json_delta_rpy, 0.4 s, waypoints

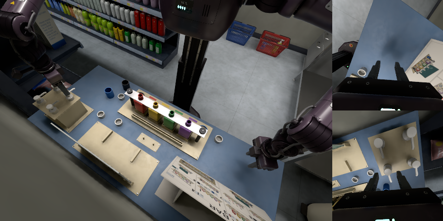R 469 -458 177, 0 0 -100, -34 -94 0, 51. L 404 417 98, 0 0 -100, 97 26 0, 41. Base. Camera 703 129 719, -51 -18 -84, -39 92 4

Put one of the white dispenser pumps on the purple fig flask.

{"right": {"position": {"x": 0.0, "y": -2.3, "z": -55.4}, "rotation": {"roll": 0.0, "pitch": 0.2, "yaw": 0.5}}, "left": {"position": {"x": -0.1, "y": -0.3, "z": 0.1}}, "base": {"forward": 0.0, "left": -0.1, "turn_left": 0.0}}
